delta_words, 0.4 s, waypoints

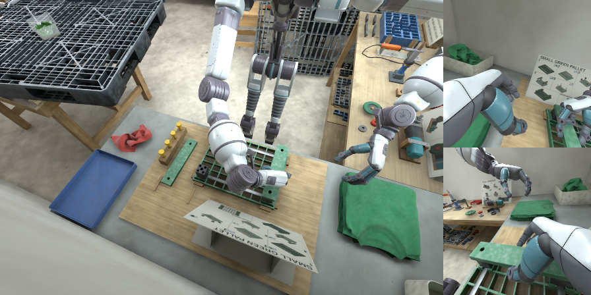R 206 842 393, 24 77 59, 93 0 -38, 38, tips 22 18 153, 21 96 155, 9 56 79. L 436 734 348, -70 71 -7, -10 -1 99, 60, tips 21 -18 153, 30 -98 155, 6 -99 155. Base. Camera 1726, -4 85 53, 100 5 0

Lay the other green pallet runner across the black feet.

R right 0 open 9t500493500i500508500m500498513 L right 0 open 1t500500500i500501500m500500500 B500500500
